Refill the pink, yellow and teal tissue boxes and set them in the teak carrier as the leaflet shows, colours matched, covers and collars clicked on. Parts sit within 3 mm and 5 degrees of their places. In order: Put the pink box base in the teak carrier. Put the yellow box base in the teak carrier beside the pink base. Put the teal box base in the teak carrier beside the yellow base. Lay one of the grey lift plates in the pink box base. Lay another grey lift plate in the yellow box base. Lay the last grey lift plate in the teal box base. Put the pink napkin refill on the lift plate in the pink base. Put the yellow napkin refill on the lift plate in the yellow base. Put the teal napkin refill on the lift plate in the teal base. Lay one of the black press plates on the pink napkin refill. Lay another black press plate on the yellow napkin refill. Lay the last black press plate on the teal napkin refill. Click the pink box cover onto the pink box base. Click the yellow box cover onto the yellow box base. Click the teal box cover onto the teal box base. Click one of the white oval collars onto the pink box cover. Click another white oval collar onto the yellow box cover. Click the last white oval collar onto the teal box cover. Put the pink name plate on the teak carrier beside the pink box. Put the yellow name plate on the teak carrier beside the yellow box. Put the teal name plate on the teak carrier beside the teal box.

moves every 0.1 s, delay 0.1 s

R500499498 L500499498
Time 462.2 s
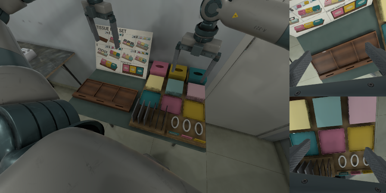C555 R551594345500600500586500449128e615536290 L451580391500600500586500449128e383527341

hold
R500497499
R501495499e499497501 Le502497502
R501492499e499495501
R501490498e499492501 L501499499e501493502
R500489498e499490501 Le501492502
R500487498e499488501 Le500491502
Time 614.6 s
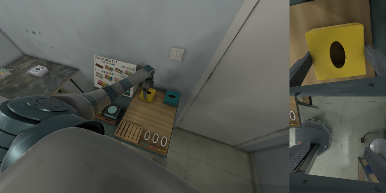C555 R610577251500600500586500449128e660538189 L507701398500600500539500592114e446628340

L494466494
L487459489e479493504
L475458479500499500500e465495499
L463463470
L452475462
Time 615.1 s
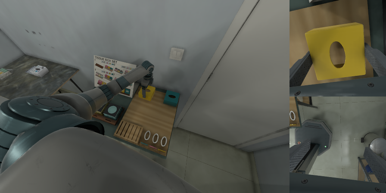C555 R610577251500600500586500449128e660538189 L505691396500600501539499592114e439626340

L446485458499499500500
L440492460
L436495464
L433495470499499500500e434486476
L431496475
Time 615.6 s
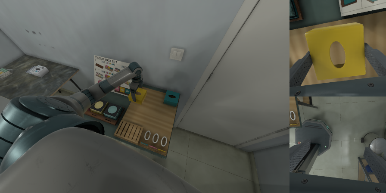C555 R610577251500600500586500449128e660538189 L486682382500600501538499592114e414627332

L430496479499498500500
L429496483
L429495486
L428495489499499501500
L429495490
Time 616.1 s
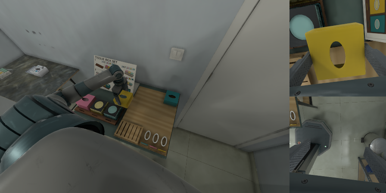C555 R610577251500600500586500449128e661538189 L459681373501600501536499593114e388616321

L428495492500499501500
L428495492500499501500
L429495493e458454474
L430497493500499501500e465463471
L433500493
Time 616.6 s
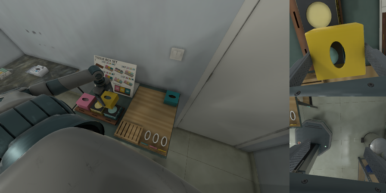C555 R610577251500600500586500449128e661538189 L430679369500600500535500594114e367597310

L445505494500499501500
L462508495
L479507497
hold
hold
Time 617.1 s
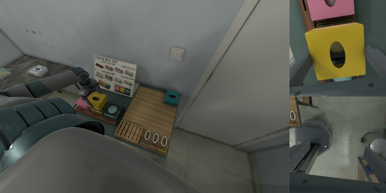C555 R611577251500600500586500449128e661538190 L408681368500600500534500594114e359591301

hold
hold
hold
hold
L500499499
L501499499
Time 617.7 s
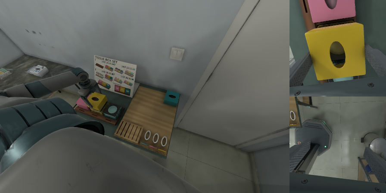C555 R610577251500600500586500449128e661538190 L406681367499600500534500594114e359591301

hold
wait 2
L500512498
L500524498
L500533498
L500532500
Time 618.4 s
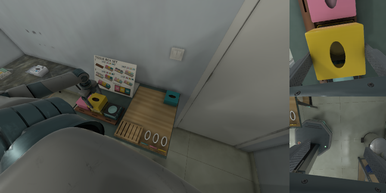C555 R610577251500600500586500449128e661538190 L406685367499600500534501594114e360593301

L500528500
L500523499
L500517499
L500512499
L499509498
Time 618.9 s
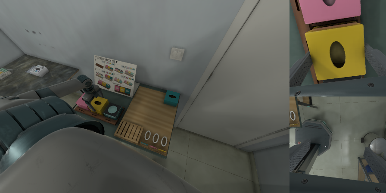C555 R610577251500600500586500449128e661538190 L406696367500600500534500594114e363600300

L500507498
L500507498
L500507498
L499508498
L499511498
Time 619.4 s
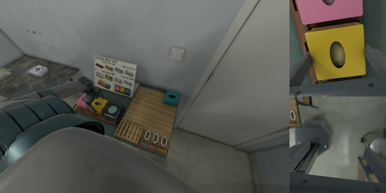C555 R610577252500600500586500449128e661538190 L406699368500600500534500594114e364602300

L499512497
L499513497
L499512497
L499511497
L499508497
L500504498
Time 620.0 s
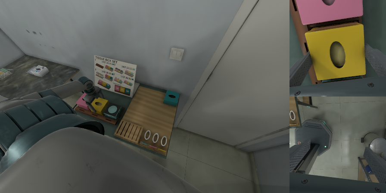C555 R611577252500600500586500449128e660538191 L406699369499600500534500594114e364602301

L500501498
L500499498
hold
L500499499500500500512
hold
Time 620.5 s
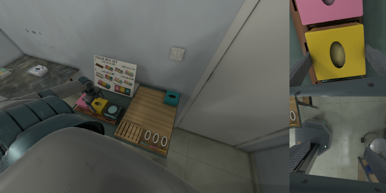C555 R611577252500600500586500449128e661538190 L406699367500600500534500594114e364602300

hold
hold
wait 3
L500499498
hold
hold
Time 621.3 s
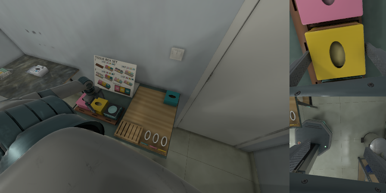C555 R610577251500600500586500449128e661538190 L406699367500600500534500594126e364602300

hold
L500490499
L501480499
L505466500
L513460501e493478510
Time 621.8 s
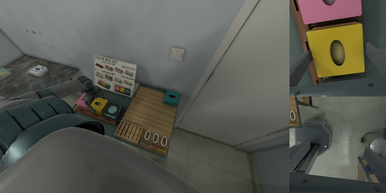C555 R610577251500600500586500449128e661538190 L406696367500600500534500594126e363600300

L530463503
L546472505
L560484507
L567492508
L570497508
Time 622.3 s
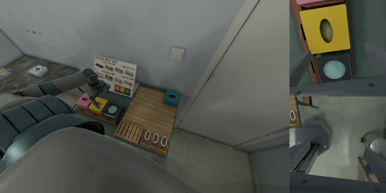C555 R611577252500600500586500449128e661538190 L419684369499600500534500594126e365598307

L571499508
L571499508
L571500508
L572500508
L572500508
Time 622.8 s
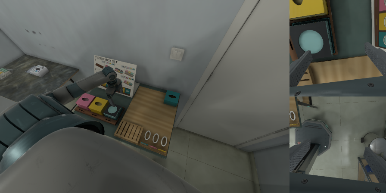C555 R610577251500600500586500449128e661538190 L447684373499600500534501594126e383614317

L572500508
L571500508
L571500508
L570500508
L571500508
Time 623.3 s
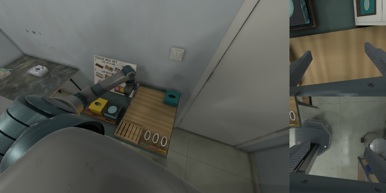C555 R610577251500600500586500449128e660538189 L476685376499600499534501594126e408627327

L570500508
L571500508
L570500508e566502516
L571500508e566498515
L570500509
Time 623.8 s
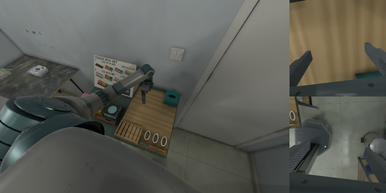C555 R610577251500600500586500449128e660538189 L507685380499600499534501594126e435632334

L570499508
L570499509
L570500508501500499500
L570500508
L569503508
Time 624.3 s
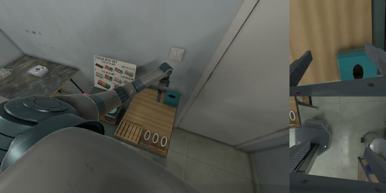C555 R610577251500600500586500449128e660538189 L536686384499600499534501594126e462628339

L565504508
L551508506
L535510504
L518509502
hold
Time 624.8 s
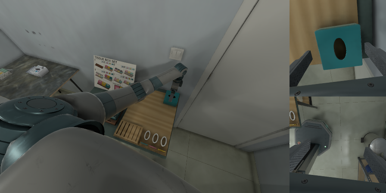C555 R610577251500600500586500449128e659538189 L558689387499600499534501594126e487620339

hold
hold
hold
hold
hold
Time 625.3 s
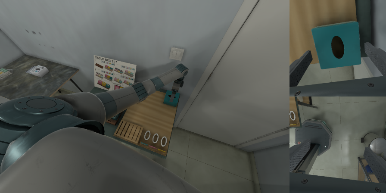C555 R610577251500600500586500449128e660538189 L560690387500600500534500594126e489620338

hold
L497499500
hold
hold
hold
hold
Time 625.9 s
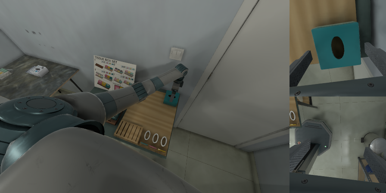C555 R610577251500600500586500449128e660538189 L559690387500600500534500594126e489620338

L498508499
L499516500
L499521499
L499520500
L499518499
L498515500
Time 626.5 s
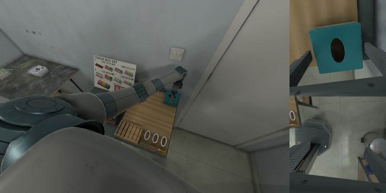C555 R610577251500600500586500449128e660538189 L559695387500600500534500594126e491620337

L498511499
L498507500
hold
hold
hold
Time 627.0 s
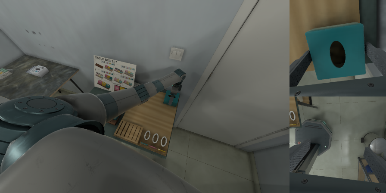C555 R610577251500600500586500449128e660538189 L559701387500600500534500594126e492620336

L499499499500500500474
hold
hold
hold
hold
hold
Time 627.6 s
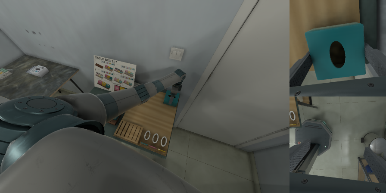C555 R610577251500600500586500449128e660538189 L559701387500600500534500594114e492620336

L498490499e499495505
L497480499
L492467498
L484459496
L470459492
L456463489
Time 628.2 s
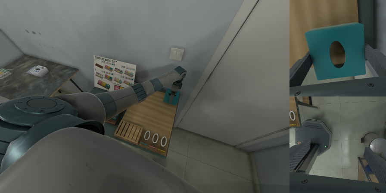C555 R610577251500600500586500449128e660538189 L558693387500600501534500594114e487621338

L444474486
L436484484e439518500
L432492483e436517497
L431495483e435514494
L431496483e436512491
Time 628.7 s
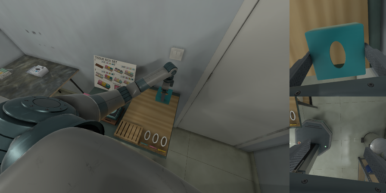C555 R610577251500600500586500449128e660538189 L537682382500600501534499594114e464628338

L431496483e436509489
L430497483e432501493
L431497482e429493496
L431497483e428489494
L431496482
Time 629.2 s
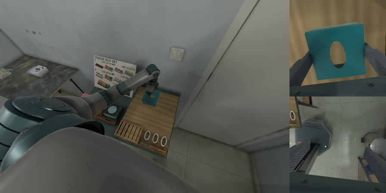C555 R610577251500600500586500449128e660538189 L510681375500600501534499594114e437631335

L431496483
L431496482
L432496483
L432496482
L432496483
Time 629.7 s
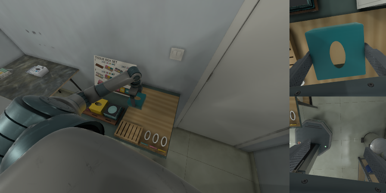C555 R610577251500600500586500449128e660538189 L483680368500600500534499594114e409626328

L432496482
L432496483e436461477
L433497482e438454477
L434499483
L437501484
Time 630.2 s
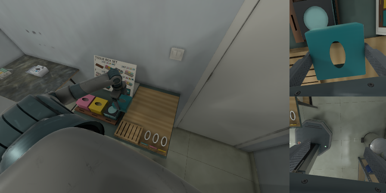C555 R610577251500600500586500449128e661538189 L456679361500600500534500594114e382613318

L450505487
L465508490
L481507494
L491504497
L497501499
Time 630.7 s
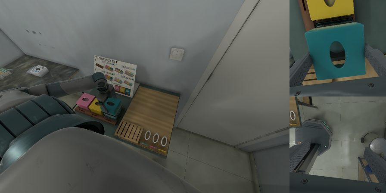C555 R610577251500600500586500449128e661538190 L437681357500600500534500594114e367598311

hold
hold
hold
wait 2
L501499498
hold
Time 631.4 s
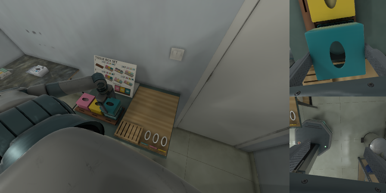C555 R610577251500600500586500449128e661538190 L436682357500600500534500594114e367597311

hold
hold
hold
L499512500
L499524500
L499533499
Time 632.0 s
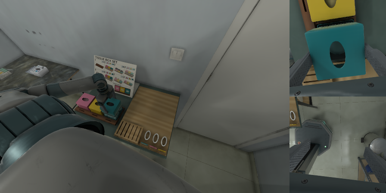C555 R610577251500600500586500449128e661538190 L436684356500600500534500594114e367598311

L499532499
L499528499
L500523499
L500517499
L500512499
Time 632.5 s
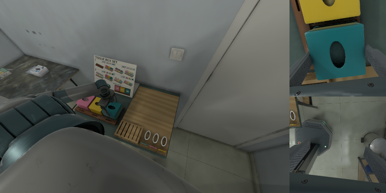C555 R610577251500600500586500449128e661538189 L436696357500600500534500594114e370606308

L499509499
L499507499
L500507499
L500508498
L500508498
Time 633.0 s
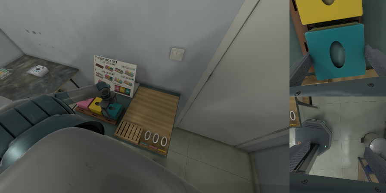C555 R610577251500600500586500449128e661538190 L436699357500600500534500594114e371609307

L499511498
L499512498
hold
L499512497
L499511497
L500508498
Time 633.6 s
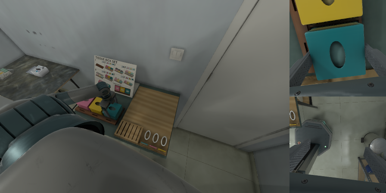C555 R611577252500600500586500449128e660538191 L436700358500600500534500594114e372609308

L500504498
L501501498
L501499498
hold
L501499498500500500512
hold
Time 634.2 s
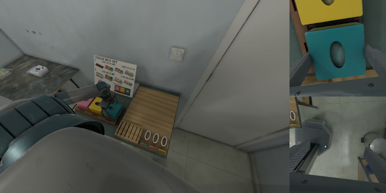C555 R611577252500600500586500449128e661538190 L436699357500600500534500594114e372609307

hold
hold
hold
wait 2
L499490499
L500480499
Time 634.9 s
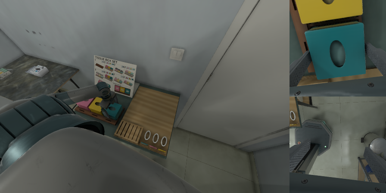C555 R610577251500600500586500449128e661538190 L436700356500600500534500594126e372609307

L503467498500502500500
L507461495500505500500
L516465488500511500500
L525475481500517500460
L533487476500521500460
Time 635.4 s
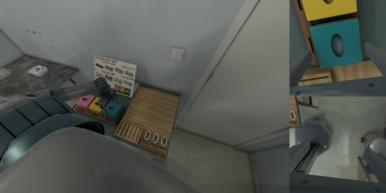C555 R610577251500600500586500449128e661538190 L438688355500600500538500592126e369603309

L536496474500523500460
L537502473499524500469
L537505473499524499500
L537506473499524499500
L537506474500524500500
